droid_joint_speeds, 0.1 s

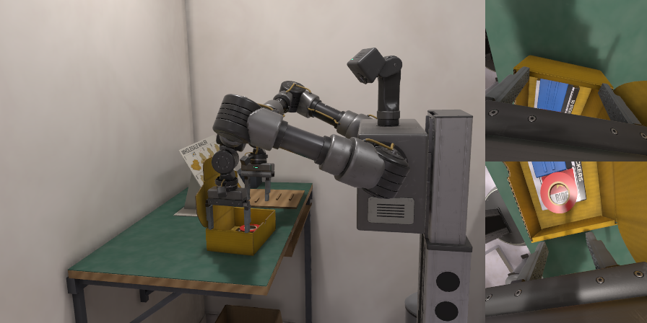R joints 117 21 -109 112 -63 19 98, 479 -104 114, 2 15 -99, 100 -9 0, 60. L joints 115 16 -115 103 -68 20 80, 512 133 86, 0 0 -100, 100 -10 0, 110. Torso joints 657. Base. Camera 98 1395 553, 27 -94 -20, -96 -27 -4

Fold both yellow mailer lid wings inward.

[-0.08, 0.84, 0.10, 0.04, 0.33, 0.07, -0.56, 0.45, 0.00, -0.01, 0.00, -0.01, 0.00, 0.00, 0.01, 0.00, 0.001, 0.000, 0.000, 0.00]
